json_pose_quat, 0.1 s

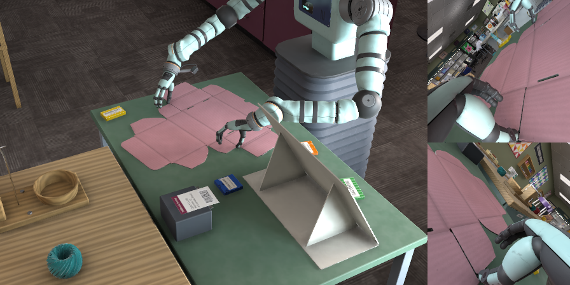R 623 -150 820, 21 15 -97, 79 55 26, 47, tips 13 11 105, 18 71 105, 3 71 105. L 527 183 820, 21 -14 -97, -79 56 -25, 48, tips 11 -10 105, 18 -70 106, 3 -70 105. Base. Camera 1259 1459 1901, -37 -71 -59, -88 47 0
{"right": {"position": [0.623, -0.150, 0.820], "rotation": [0.061, 0.460, 0.878, 0.115], "gripper": 0.047, "thumb": [0.013, 0.011, 0.105], "index": [0.018, 0.071, 0.105], "middle": [0.003, 0.071, 0.105]}, "left": {"position": [0.527, 0.183, 0.820], "rotation": [0.061, -0.457, 0.880, -0.113], "gripper": 0.048, "thumb": [0.011, -0.010, 0.105], "index": [0.018, -0.070, 0.106], "middle": [0.003, -0.070, 0.105]}, "base": [0.000, 0.000, 0.000]}

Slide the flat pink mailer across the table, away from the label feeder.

{"right": {"position": [0.599, -0.155, 0.815], "rotation": [0.061, 0.460, 0.878, 0.117], "gripper": 0.057, "thumb": [0.016, 0.002, 0.105], "index": [0.018, 0.072, 0.105], "middle": [0.003, 0.070, 0.105]}, "left": {"position": [0.517, 0.180, 0.816], "rotation": [0.060, -0.458, 0.879, -0.117], "gripper": 0.053, "thumb": [0.018, -0.005, 0.105], "index": [0.018, -0.071, 0.105], "middle": [0.003, -0.071, 0.105]}}
